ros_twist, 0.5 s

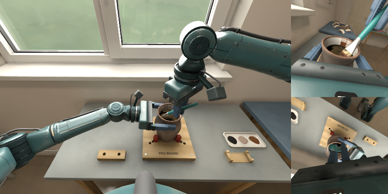R 376 -103 238, 0 0 -100, -62 79 0, 11. L 434 -97 150, -1 -99 -12, -100 1 0, 93. Base. Head 0 40. Camera 115 0 518, 77 0 -64, 0 -100 0

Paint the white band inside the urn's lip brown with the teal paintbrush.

right_twist: {linear: {x: -0.002, y: -0.026, z: 0.000}, angular: {x: 0.00, y: 0.00, z: 0.20}}
right_gripper: {position: 0.000}
left_twist: {linear: {x: 0.000, y: 0.000, z: 0.000}, angular: {x: 0.00, y: 0.00, z: 0.00}}
left_gripper: {position: 0.083}
cmd_vel: {linear: {x: 0.000, y: 0.000}, angular: {z: 0.000}}
head: {pan: 0.00, tilt: 0.00}
